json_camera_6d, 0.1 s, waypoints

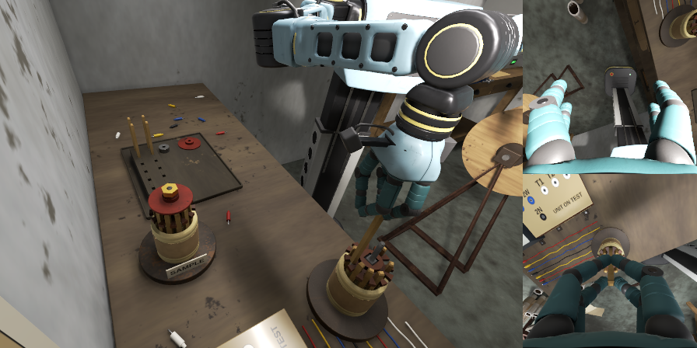R 172 50 385, -11 77 63, -8 -64 77, 0, tips 19 -5 131, 19 8 131, -19 13 131, -19 -10 132. L 570 -131 466, -11 77 63, -99 -4 -13, 112, tips 19 66 131, 19 -66 131, -19 -66 131, -19 66 131. Base. Camera 1390, 11 -77 -63
{"right": {"position": [0.172, 0.050, 0.385], "rotation": [-0.990, -0.040, -0.132, -0.077, -0.636, 0.768], "gripper": 0.000, "thumb": [0.019, -0.005, 0.131], "index": [0.019, 0.008, 0.131], "middle": [-0.019, 0.013, 0.131], "ring": [-0.019, -0.010, 0.132]}, "left": {"position": [0.570, -0.131, 0.466], "rotation": [0.074, 0.637, -0.767, -0.991, -0.040, -0.129], "gripper": 0.112, "thumb": [0.019, 0.066, 0.131], "index": [0.019, -0.066, 0.131], "middle": [-0.019, -0.066, 0.131], "ring": [-0.019, 0.066, 0.131]}, "base": [0.000, 0.000, 0.000]}

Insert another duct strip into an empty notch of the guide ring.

{"right": {"position": [0.170, 0.061, 0.394], "rotation": [-0.991, -0.036, -0.129, -0.077, -0.640, 0.764], "gripper": 0.000, "thumb": [0.019, -0.002, 0.130], "index": [0.019, 0.005, 0.130], "middle": [-0.019, 0.006, 0.129], "ring": [-0.019, -0.003, 0.128]}, "left": {"position": [0.571, -0.130, 0.466], "rotation": [0.074, 0.641, -0.764, -0.991, -0.038, -0.128], "gripper": 0.112, "thumb": [0.019, 0.066, 0.131], "index": [0.019, -0.066, 0.131], "middle": [-0.019, -0.066, 0.131], "ring": [-0.019, 0.066, 0.131]}, "base": [0.000, -0.001, 0.000]}
